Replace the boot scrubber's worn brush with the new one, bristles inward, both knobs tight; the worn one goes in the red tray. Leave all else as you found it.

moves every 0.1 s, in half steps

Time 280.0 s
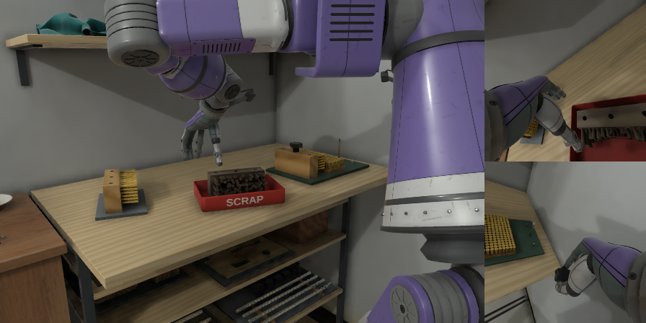C515 R615552524500600500521500598018t516523624i515568625m507544563r490542556e666544468 L475562486501600500564499423096t515510624i521401626m504397626r488397622e458490402

L378504489499428502500
L380504490499428502500
L378504491499428502500
L380504490499428502500
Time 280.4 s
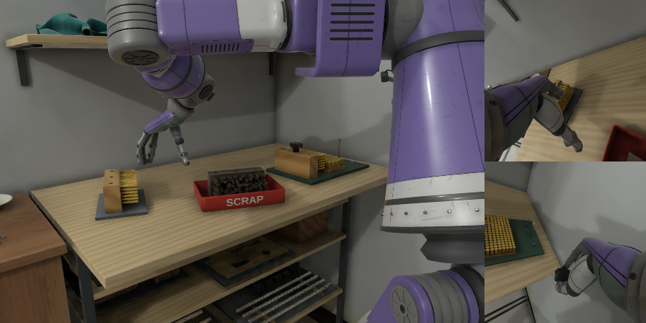C515 R615552524500600500521500598018t516523624i515568625m507544563r490542556e666544468 L446563483501600500596499472096t515510624i521401626m504397626r488396622e458490405

L384502491499430502500t500499500
L393502490499436502500
L411502493499448502500
L436502496499464502500
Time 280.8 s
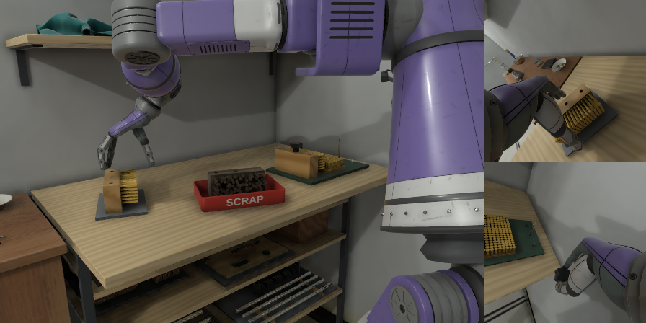C515 R615552524500600500521500598018t516523624i515568625m507544563r490542556e666544468 L424563481501600500598499518095t515509624i521401626m504397626r488396622e457490414

L460500498499478504500
L481500499501488503500
hold
hold
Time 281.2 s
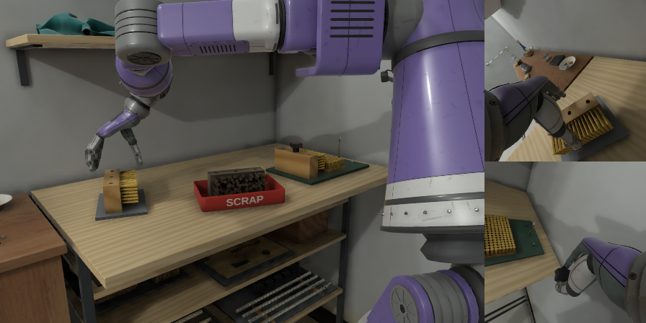C515 R615552524500600500521500598018t516523624i515568625m507544563r490542556e666544468 L418563480500600501596500529095t515509624i521400626m504397626r488396622e457490417

hold
L502506501
L503514503
L505526504
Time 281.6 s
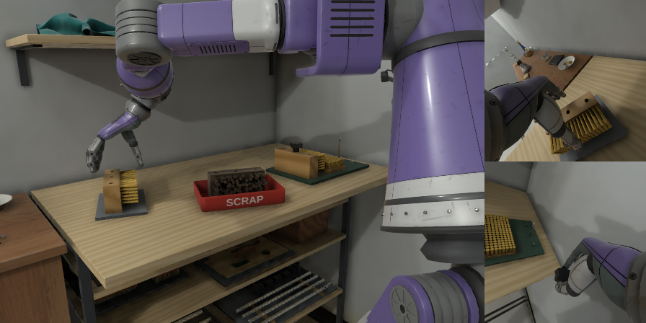C515 R615552524500600500521500598018t516523624i515568625m507544563r490542556e666544468 L419565481500600501596500528095t515509624i521400626m504397626r488396622e457490418

L505538504498498499500
L504544501
L504542501
L502532501
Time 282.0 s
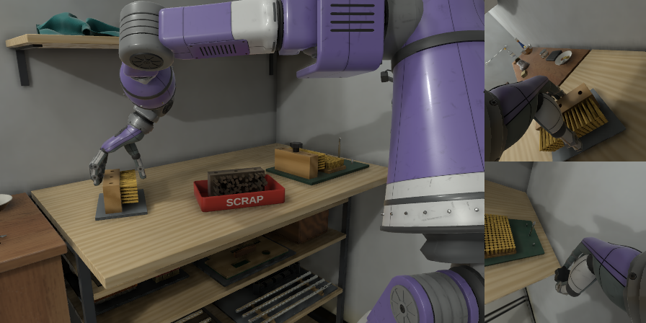C515 R615552524500600500521500598018t516523624i515568625m507544563r490542556e666544468 L420574481500600500596500529095t515509624i521400626m504397626r488396622e457492422

L500520500e500498513
L500510500
hold
hold
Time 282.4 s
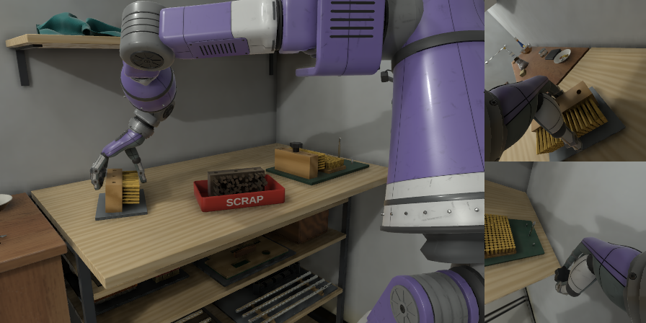C515 R615552524500600500521500598018t516523624i515568625m507544563r490542556e666544468 L420576481500600500596500529095t515509624i521400626m504397626r488396622e457491424

hold
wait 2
Lt500495501i500499500m500502500r500503500
Lt500489501i500504500m500508500r500508500
Lt500486501i500508500m500511500r500512500
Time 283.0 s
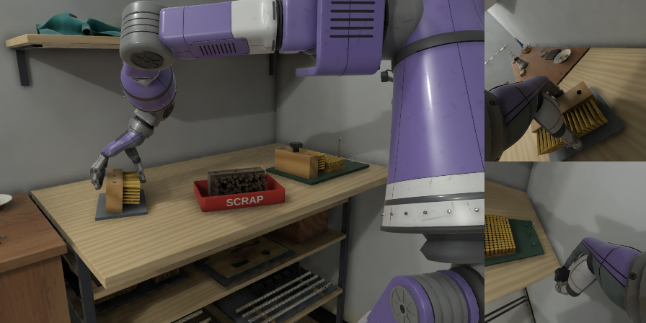C515 R615552524500600500521500598018t516523624i515568625m507544563r490542556e666544468 L420576481500600500596500529090t516505625i521400626m504399626r488400622e457491424

Lt499489500i500509499m500511500r500512500
Lt499491499i500505499m500511499r500512500
Lt500501500i500497500m500499500r499500500
Lt500485500i500503501m500501500r500501500
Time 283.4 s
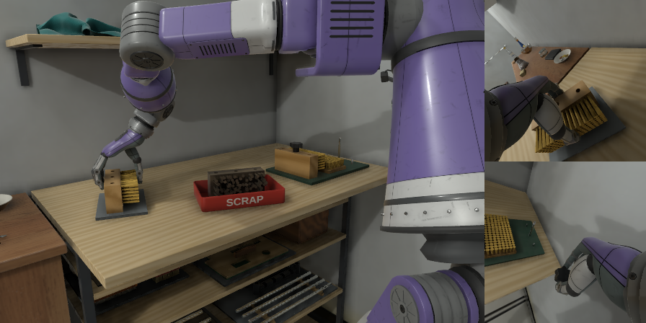C515 R615552524500600500521500598018t516523624i515568625m507544563r490542556e666544468 L420576481500600500596500529076t516499624i521407625m504409625r487410622e457491424

Lt501470499i500512502m500504500r500503500
Lt501462495i499520500m500511499r501506500
L500492500m500512499
L500482500t501464495i499520500m500513499r501507500
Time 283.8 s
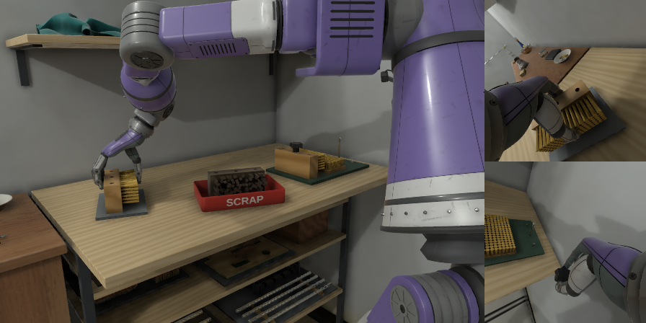C515 R615552524500600500521500598018t516523624i515568625m507544563r490542556e666544468 L420576481500600500596500529073t516495625i521408626m504407625r487408621e457491423

L500464500
L504448495i500520500
L510432489
L516424480
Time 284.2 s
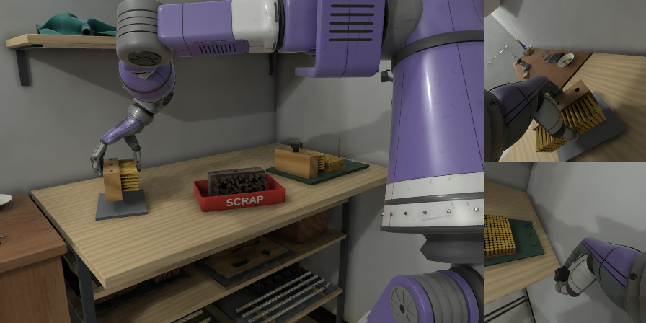C515 R615552524500600500521500598018t516523624i515568625m507544563r490542556e666544468 L421566480500600500596500529072t516495625i521408626m504408625r487408621e457490418

L519422477
L524428481500504500500
L532440501500512500500
L543452522500520500500
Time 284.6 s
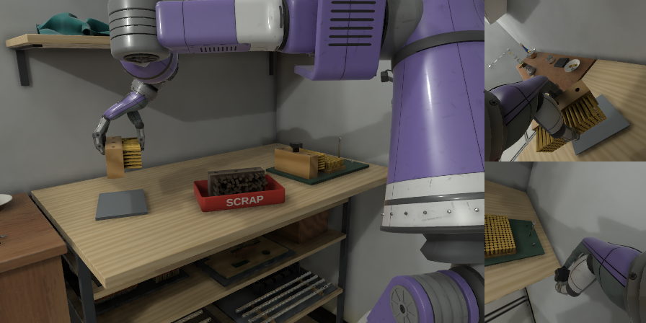C515 R615552524500600500521500598018t516523624i515568625m507544563r490542556e666544468 L425552477500600500596500528072t516495625i521408626m504408625r487408621e457489409

L559468549500532500500
L574482565498544499500
L589492577498552499500t499464494m501512499r500507500
L598498581500556500500
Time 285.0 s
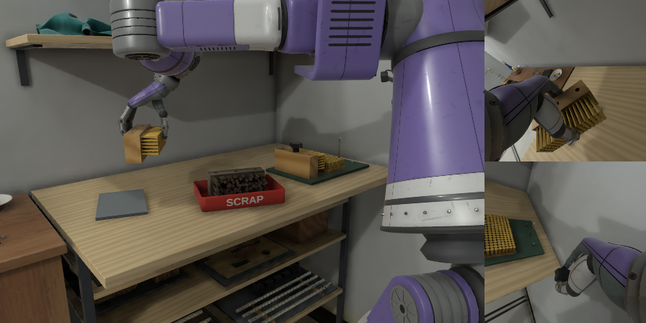C515 R615552524500600500521500598018t516523624i515568625m507544563r490542556e666544468 L440546490500600500600500497072t516495625i521408626m504408625r487408621e457488414

L605500575500556500500
L609498563500556500500
L615498559501556498500e502492548
L613498558501554498500e505488551
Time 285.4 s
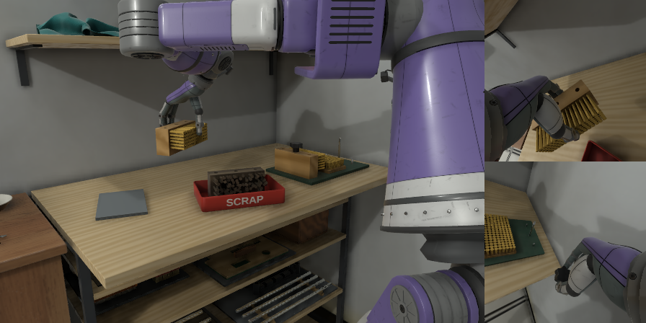C515 R615552524500600500521500598018t516523624i515568625m507544563r490542556e666544468 L463547504500600500591500458072t516495625i521408626m504408625r487408621e457488424

Ri502481494m500501500r500501500 L614496561501556498500e508486558
L615498559500556500500
L615498557500556500500
L617498560501556498500
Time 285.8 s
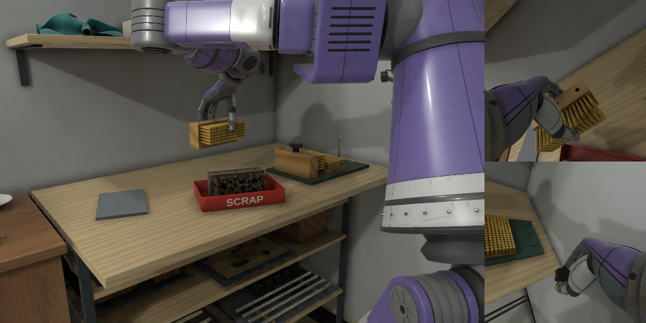C515 R615552524500600500521500598019t516523624i515568625m507545563r490543556e665544468 L487546517499600500566500425072t516495625i521408626m504408625r487408621e459485437

L613500558501554498500
L613498558501556498500e530490570
L613498558500556500500e536488575
L612496560503554499500e543490575
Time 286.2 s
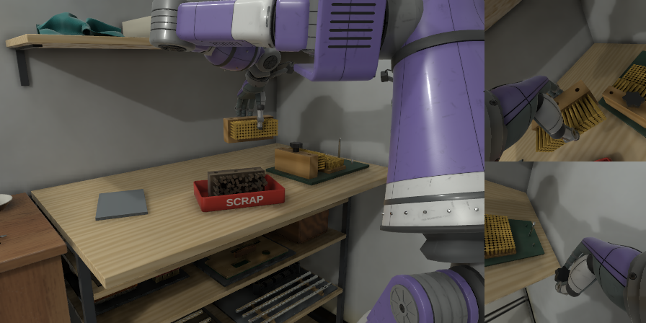C515 R615552524500600500521500598019t516523624i515568625m507545563r490543556e666544468 L511546529500600500531500405072t516495625i521408626m504408625r487408621e466484453

L611500558501554498500e546496572
L612496560501556498500e552494572
L613500558500556500500e559496573
L614498561503556499500e564498570
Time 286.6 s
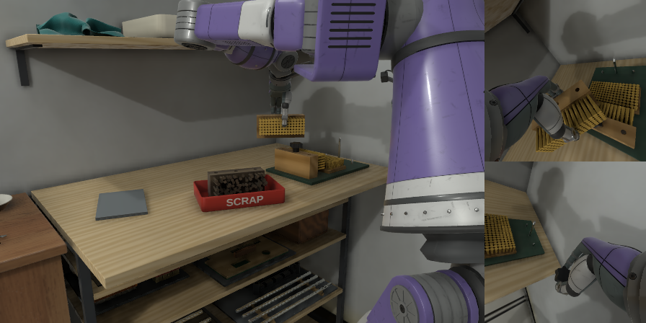C515 R615552524500600500521500598019t516523624i515568625m507545563r490543556e666544468 L534547542500600499491499400072t516495625i521408626m504408625r487408621e476483468

L610496560503554499500e568502565
L607500556501552498500e577504564
L602502554501550498500
L594506552502546501500
